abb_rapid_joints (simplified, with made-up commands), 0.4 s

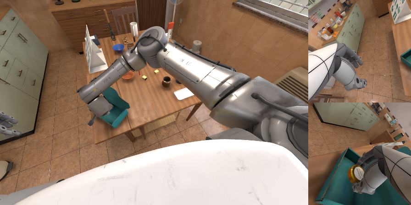R joints 91 3 -100 85 -138 59 -97, 505 218 148, 14 -9 -99, 80 60 6, 49, tips 13 17 134, 27 83 136, 7 82 135, -11 47 60. L joints 91 122 -90 144 -114 74 -94, 361 440 387, 0 -1 -100, -77 -64 0, 43, tips 14 -21 134, 25 -80 135, 7 -80 135, -11 -81 132. Torso joints 823. Base. Head -15 58. Camera 121 -14 747, 51 -14 -85, -26 -97 0
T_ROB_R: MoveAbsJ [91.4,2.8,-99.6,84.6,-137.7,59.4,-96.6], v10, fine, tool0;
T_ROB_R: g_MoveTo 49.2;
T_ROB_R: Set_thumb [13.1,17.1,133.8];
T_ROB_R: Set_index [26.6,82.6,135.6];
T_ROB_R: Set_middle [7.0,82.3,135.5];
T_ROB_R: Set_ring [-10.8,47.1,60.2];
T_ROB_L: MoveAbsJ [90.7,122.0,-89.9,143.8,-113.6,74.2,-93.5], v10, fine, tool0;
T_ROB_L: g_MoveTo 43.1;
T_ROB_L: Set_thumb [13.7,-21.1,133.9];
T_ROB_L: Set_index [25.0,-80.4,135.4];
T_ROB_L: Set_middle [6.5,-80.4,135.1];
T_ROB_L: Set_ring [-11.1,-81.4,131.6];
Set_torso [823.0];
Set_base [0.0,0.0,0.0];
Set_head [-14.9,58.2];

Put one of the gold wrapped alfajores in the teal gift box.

T_ROB_R: MoveAbsJ [88.9,-1.6,-97.7,65.2,-131.4,45.0,-115.8], v300, fine, tool0;
T_ROB_R: g_MoveTo 34.2;
T_ROB_R: Set_thumb [14.1,34.0,130.9];
T_ROB_R: Set_index [25.5,73.8,134.5];
T_ROB_R: Set_middle [6.5,75.1,133.3];
T_ROB_R: Set_ring [-10.8,46.4,60.6];
T_ROB_L: MoveAbsJ [91.0,122.1,-89.6,144.0,-113.2,74.6,-93.7], v10, fine, tool0;
T_ROB_L: g_MoveTo 43.2;
T_ROB_L: Set_thumb [13.7,-21.0,133.9];
T_ROB_L: Set_index [25.0,-80.9,135.3];
T_ROB_L: Set_middle [6.4,-80.9,134.9];
T_ROB_L: Set_ring [-11.1,-81.3,131.5];
Set_torso [821.4];
Set_base [0.1,-0.2,0.0];
